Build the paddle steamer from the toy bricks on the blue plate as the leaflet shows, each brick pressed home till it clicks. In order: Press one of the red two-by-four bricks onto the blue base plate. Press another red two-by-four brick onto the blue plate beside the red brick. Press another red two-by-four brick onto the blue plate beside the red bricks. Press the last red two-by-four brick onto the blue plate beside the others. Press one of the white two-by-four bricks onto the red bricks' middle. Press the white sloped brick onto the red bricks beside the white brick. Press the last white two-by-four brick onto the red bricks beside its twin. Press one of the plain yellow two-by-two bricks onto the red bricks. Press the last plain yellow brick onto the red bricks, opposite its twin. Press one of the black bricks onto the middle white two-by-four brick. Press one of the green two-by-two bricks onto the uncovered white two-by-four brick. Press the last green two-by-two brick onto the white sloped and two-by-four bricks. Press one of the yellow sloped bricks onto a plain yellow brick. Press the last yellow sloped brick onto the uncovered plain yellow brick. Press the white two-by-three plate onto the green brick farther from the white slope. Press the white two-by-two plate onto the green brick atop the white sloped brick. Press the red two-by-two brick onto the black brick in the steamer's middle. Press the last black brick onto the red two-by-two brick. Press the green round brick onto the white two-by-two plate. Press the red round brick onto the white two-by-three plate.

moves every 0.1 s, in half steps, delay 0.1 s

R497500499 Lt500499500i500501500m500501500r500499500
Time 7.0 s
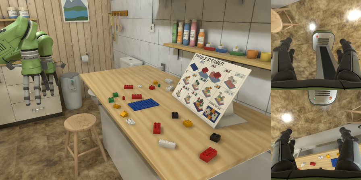C521 R402573436500600500483500598126t518426647i518574647m482574647r482426647e338539404 L386592501500600500518500402126t518574647i518426647m482426647r482574647e311546499

L506494499500496500500t500494500i500506500m500506500r500494500
L514486497500490500500t500488500i500512500m500512500r500488500
R500498500 L524476493500472500500t500489500i500512500m500512500r500488500
L533472493500448500500t500491500i500511500m500511500r500489500
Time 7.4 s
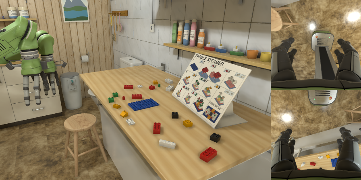C521 R402574436500600500483500598126t518426647i518574647m482574647r482426647e338539404 L388590501500600500523500403114t518565647i518435647m482435647r482565647e313546499

L535470494500426500500t500494500i500511500m500511500r500489500
L534470495500414500500t500495500i500511500m500511500r500489500
L529472495500410500500t500495500i500511500m500511500r500489500
L527474494502410499500t500493500i500511500m500511500r500489500e534494499
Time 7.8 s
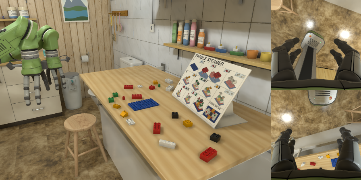C521 R403573436500600500483500598126t518426647i518574647m482574647r482426647e338539404 L396584500500600500570500429092t518556647i518448647m482448647r482552647e322545499

L526474492502410499500t500492500i500511500m500511500r500489500e531492498
L526472492500412500500t500491500i500512500m500512500r500488500e531486498
Re500502500 L526474492500422500500t500491500i500512500m500512500r500488500e531484498
Re500504500 L526474492500436500500t500491500i500511500m500511500r500489500e530484499
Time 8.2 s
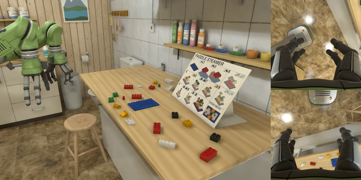C521 R403573436500600500483500598126t518426647i518574647m482574647r482426647e338539404 L402579499500600500599500486069t518547647i518462647m482462647r482538647e329544499

R497500499 L522478494500456500500t500492500i500505500m500505500r500495500
L518480495499476498500t500490500i500504500m500504500r500496500
L511486496499490498500t500499499i500503499m500503499r500497499
Lt500491498i500517496m500517496r500483496
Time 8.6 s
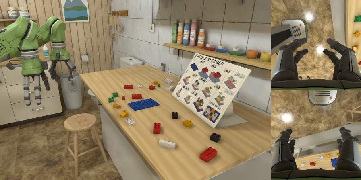C521 R403574436500600500483500598126t518426647i518574647m482574647r482426647e338539404 L407575497500600500599500514050t518535647i518469647m482469647r482531647e335540499

Lt500497500i500501500m500501500r500499500
Lt500496501
Lt500496500i500500501m500500501r500500501
Lt500497500i500497500m500497500r500503500
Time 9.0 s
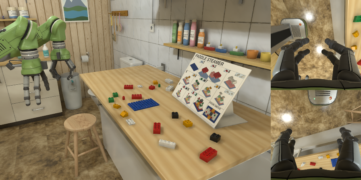C521 R402573436500600500483500598126t518426647i518574647m482574647r482426647e338539404 L407574497500600500599500514041t518532647i518474646m482474646r482526646e335540499

hold
B504500501
B511501502
B520502503
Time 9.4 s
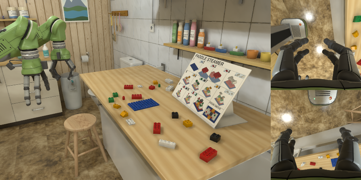C521 R403573436500600500482500598126t518426647i518574647m482574647r482426647e339539404 L407574498500600500599500514041t518529646i518472646m482472646r482528646e336540499

B527503504
B534503506
B540504507
B546504508
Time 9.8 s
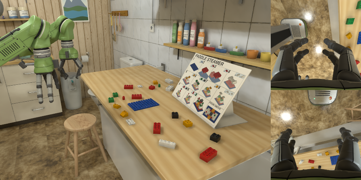C521 R415573441500600500481500598126t518426647i518574647m482574647r482426647e349539407 L418574502500600500599500516041t518529646i518471646m482471646r482529646e345540502

B551505509
B555505510
B557506510
B560506510
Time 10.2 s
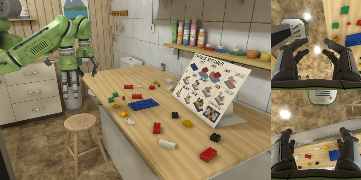C521 R436573449500600500478500598126t518426647i518574647m482574647r482426647e370539414 L438574511500600500598500518041t518529646i518471646m482471646r482529646e364540509

B561506511
B561505511
B560505511
B558506510
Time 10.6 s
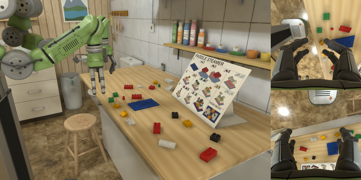C521 R461574461500600500475500597126t518426647i518574647m482574647r482426647e396539423 L461575523500600500598500521041t518529646i518471646m482471646r482529646e386540517

B555506509
B551505509
B546504508
B540503507
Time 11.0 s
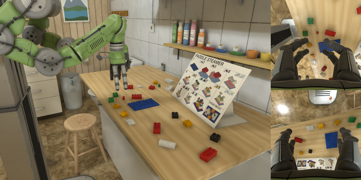C521 R480574470500600500473500596126t518426647i518574647m482574647r482426647e419539432 L479575532500600500597500524041t518529646i518471646m482471646r482529646e406540526

B534503506
B528503505
B520502504
B512501502
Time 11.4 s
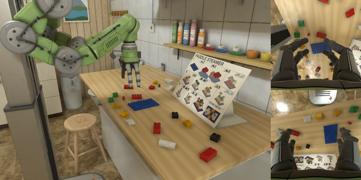C521 R495574478500600500471500596126t518426647i518574647m482574647r482426647e433539438 L492574539500600500597500525041t518529646i518471646m482471646r482529646e419540532

hold
L494496497502500499500
hold
hold
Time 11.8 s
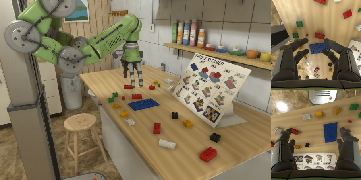C521 R496573479500600500471500596126t518426647i518574647m482574647r482426647e436539439 L493574540500600500597500526041t518529646i518471646m482471646r482529646e422540533

hold
hold
hold
hold
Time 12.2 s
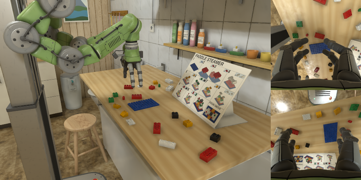C521 R497574479500600500471500596126t518426647i518574647m482574647r482426647e437539439 L494574540500600500597500526041t518529646i518471646m482471646r482529646e422540533

hold
hold
R497504499 L497504499
R500518500e501518502 L500518500e503518501
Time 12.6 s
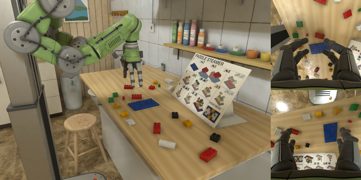C521 R496573479500600500471500596126t518426647i518574647m482574647r482426647e436539439 L493574540500600500597500526041t518529646i518471646m482471646r482529646e422540533

R500534500e500534500 L500534500e500534500
R500548500e500548500 L500548500e500548500
R497550499e500550500 L497550499e500550500
R497548499e500550500 L497548499e500548500
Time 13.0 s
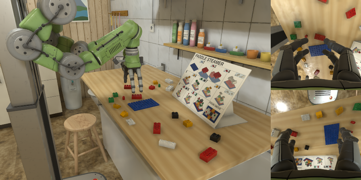C521 R497582479500600500471500596126t518426647i518574647m482574647r482426647e437546439 L494583540500600500597500526041t518529646i518471646m482471646r482529646e422546533

R497546499e500548500 L497546499e500548500
R497542499e501544502 L497544499e500546500
R497534499e500536500 L497534499e503538501
R499518498e500522500 L497518499e501522502
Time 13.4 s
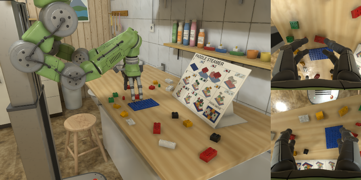C521 R496591479500600500471500596126t518426647i518574647m482574647r482426647e436556439 L494592540500600500597500526041t518529646i518471646m482471646r482529646e422556533

hold
hold
R510504497t500501500i500499500m500499500r500501500 L499496498500488500500
R528510493500502500500t500507500i500494500m500494500r500506500 L503494498500474500500
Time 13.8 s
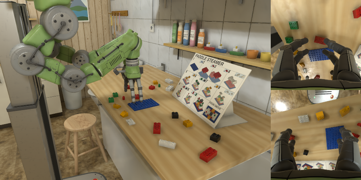C521 R497593478500600500471500596126t518426647i518574647m482574647r482426647e437558439 L494594540500600500596500526041t518529646i518471646m482471646r482529646e422559533

R556516482500508500500t500512500i500488500m500488500r500512500 L510496494500448500500
R581520468500518500500t500511500i500489500m500489500r500511500 L514504492500426500500
R595520453500528500500t500509499i500489499m500489499r500510499e559502515 L515514489500412500500
R601520438499538498500t500506500i500489500m500489500r500511500e560496507 L516524488500404500500e511510499
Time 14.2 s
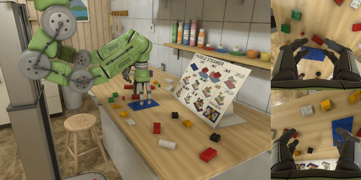C521 R510596474499600500479500598107t518438647i518562647m482562647r482439647e444560442 L496594539500600500577500564041t518529646i518471646m482471646r482529646e424559533

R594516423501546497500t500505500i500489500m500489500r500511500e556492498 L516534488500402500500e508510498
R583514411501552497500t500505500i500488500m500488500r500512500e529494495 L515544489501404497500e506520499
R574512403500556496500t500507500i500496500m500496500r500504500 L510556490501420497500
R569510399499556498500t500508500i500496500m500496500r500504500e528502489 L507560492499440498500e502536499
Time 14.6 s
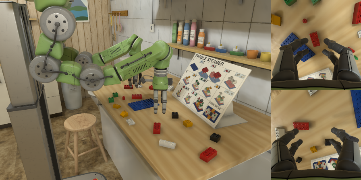C521 R528600460499600501508500600089t518445647i518550647m482550647r482450647e456558442 L499601537499600500527500596041t518529646i518471646m482471646r482529646e426562533

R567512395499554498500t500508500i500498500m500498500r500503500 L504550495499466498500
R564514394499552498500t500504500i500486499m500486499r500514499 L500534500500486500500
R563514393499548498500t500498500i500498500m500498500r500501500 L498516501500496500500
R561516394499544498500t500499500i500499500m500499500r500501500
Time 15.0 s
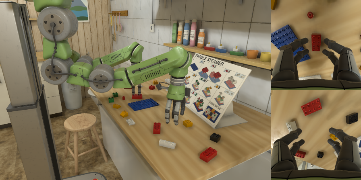C521 R544603437499600501549500587071t518454647i518541646m482541646r482459646e468558437 L501611536499600500498500600041t518529646i518471646m482471646r482529646e426568532

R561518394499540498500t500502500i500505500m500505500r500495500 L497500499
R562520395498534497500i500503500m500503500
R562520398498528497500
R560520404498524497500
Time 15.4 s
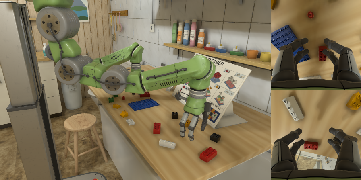C521 R558608415499600501570500571074t518455647i518544647m482544647r482456647e481557429 L501612536500600500498500600041t518529646i518471646m482471646r482529646e426568532

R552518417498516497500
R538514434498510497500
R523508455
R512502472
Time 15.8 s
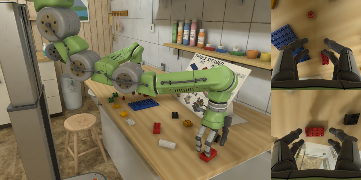C521 R568612398499600501577500563074t518455647i518545647m482545647r482455646e493552420 L501612536500600500498500600041t518529646i518471646m482471646r482529646e426568532

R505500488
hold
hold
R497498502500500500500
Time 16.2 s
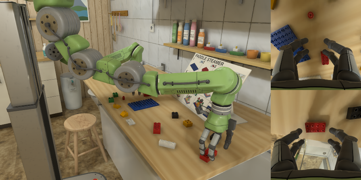C521 R570612396500600500577500563074t518455647i518545647m482545647r482455646e495550418 L501612536500600500498500600041t518529646i518471646m482471646r482529646e426568532

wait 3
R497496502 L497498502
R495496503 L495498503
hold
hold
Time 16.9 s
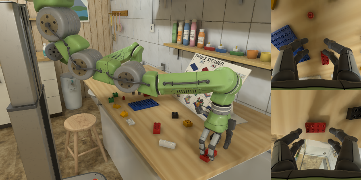C521 R569612396500600500577500563074t518455647i518545647m482545647r482455646e495550418 L501612536500600500498500600041t518529646i518471646m482471646r482529646e426568532

hold
L508492507500498500500
L521484513500494500500
L545484527499488498500
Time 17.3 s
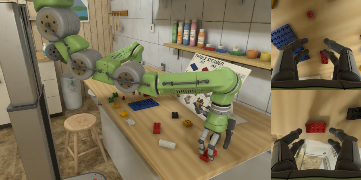C521 R569612396500600500577500563074t518455647i518545647m482545647r482455646e495550418 L502611537500600500497500600041t518529646i518471646m482471646r482529646e427568532

L566490538499484498500
L570498543500484500500
L560506537502486499500
L540510526501490497500
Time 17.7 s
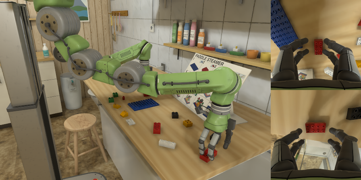C521 R569612396500600500577500563074t518455647i518545647m482545647r482455646e495550418 L515610544499600500486500599041t518529646i518471646m482471646r482529646e439565535

L520510514501494497500
L506506506
L499502503
hold
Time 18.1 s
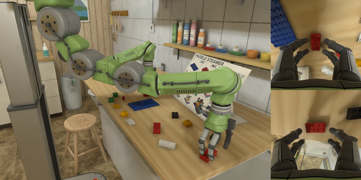C521 R569612396500600500577500563074t518455647i518545647m482545647r482455646e495550418 L520611547499600500482500598041t518529646i518471646m482471646r482529646e444565537

hold
L498514501
L498526501t500497500i500502500m500502500r500498500
L498528501t500495500i500504500m500504500r500496500
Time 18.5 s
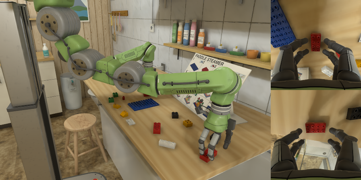C521 R569612396500600500577500563074t518455647i518545647m482545647r482455646e495550418 L520614547500600500483500598041t518529646i518471646m482471646r482529646e444565537

Re503508501 L497524502e500504500
L496516500t500495500i500504500m500504500r500496500
L496508500t500495500i500504500m500504500r500496500
L498500501t500495500i500504500m500504500r500496500
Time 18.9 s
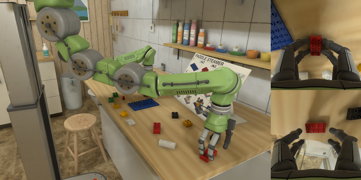C521 R569612396500600500577500563074t518455647i518545647m482545647r482455646e495552418 L519618547500600500483500598032t518523646i518475646m482475646r482525646e444567537

Lt500501500i500499500m500504500r500496500
Lt500499500i500501500m500500501r500501500
Lt500487495i500518494m500517494r500483494
Lt500474489i500535484m500534484r500466484
Lt500467482i500545473m500545472r500456473
L498496501m500544473r500457474
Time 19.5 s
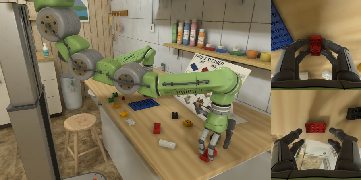C521 R569612396500600500577500563074t518455647i518545647m482545647r482455646e495552418 L520618547500600500483500598026t518520646i518478646m482479646r482520646e443567537

L497486499500498500500i500544474r500458475
L493474492
L480464470500494500500
L466460444500488500500
